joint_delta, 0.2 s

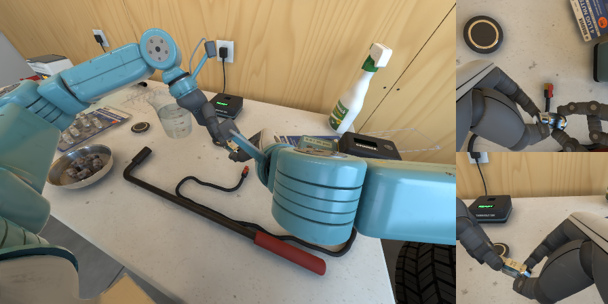R joints 117 7 -86 123 40 -83 142, 494 145 112, 9 70 -71, 99 -13 0, 6, tips 16 32 124, 15 62 125, 7 45 63. L joints 109 67 -68 113 117 -83 96, 499 187 119, -41 -80 -43, -53 -18 83, 2, tips 15 -35 124, 16 -60 125, 6 -44 71. Torso joints 55. Base. Head 30 45. Camera 268 41 361, 61 35 -71, 50 -87 0

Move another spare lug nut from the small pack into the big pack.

R502500504499505499498498t500499500i500501500m500500500 L503499502498502496502498t501485495i503515495m500500497 B500500500 E499500
